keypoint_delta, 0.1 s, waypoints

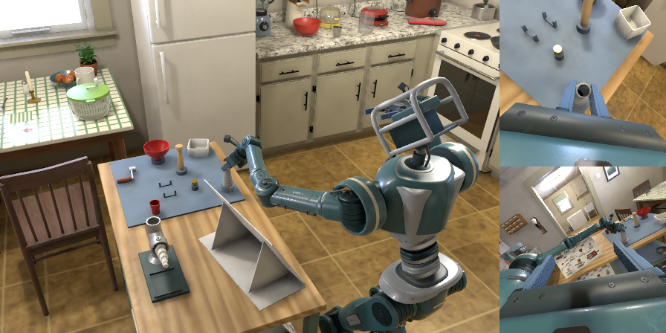R 479 837 1670, -95 7 -29, -26 28 92, 110. L -101 1115 1733, -51 76 41, 62 -1 79, 25. Base. Camera 1248, 0 54 84, 100 0 0

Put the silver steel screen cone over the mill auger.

L500445500484501480515500519 B499500500
